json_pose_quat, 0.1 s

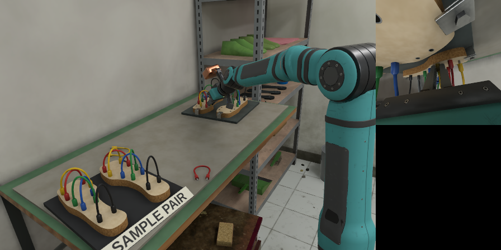R 717 -400 58, 71 -25 -66, 33 94 -1, 10. Camera 47 670 490, 56 -73 -39, -81 -58 -6
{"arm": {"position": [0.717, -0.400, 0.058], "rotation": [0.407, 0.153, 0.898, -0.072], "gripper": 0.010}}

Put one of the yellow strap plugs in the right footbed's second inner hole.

{"arm": {"position": [0.719, -0.401, 0.050], "rotation": [0.403, 0.153, 0.899, -0.073], "gripper": 0.001}}
